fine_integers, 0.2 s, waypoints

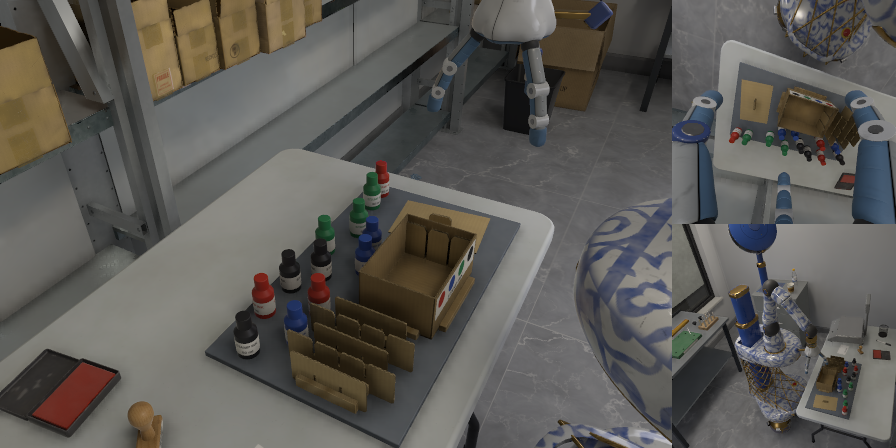R 400 -48 839, 0 0 -100, 0 100 0, 142, tips 0 -82 147, 71 41 147, -71 41 147. Base. Camera 90 579 1147, 56 -59 -59, -73 -68 -3
39976,-4757,83895,-27,31412,2,14210,0,-8164,14670,7056,4072,14676,-7056,4071,14676,0,0,0

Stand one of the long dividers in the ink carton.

40029,-3594,82922,-253,31418,3,12442,0,-6961,14676,6011,3445,14683,-6010,3445,14684,-1,-2,1
